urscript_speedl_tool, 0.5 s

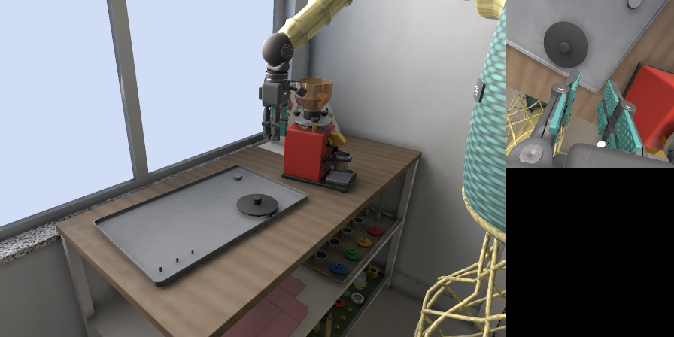R 70 319 961, 1 100 1, 48 -1 88, 35. Base. Camera 1327, 0 42 91, 100 -1 0

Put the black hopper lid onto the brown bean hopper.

speedl(in_tool([0.020, -0.107, 0.198, 0.00, 0.00, 0.02]), a=5)
rq_move(175)
set_base([0.000, 0.000, 0.000])
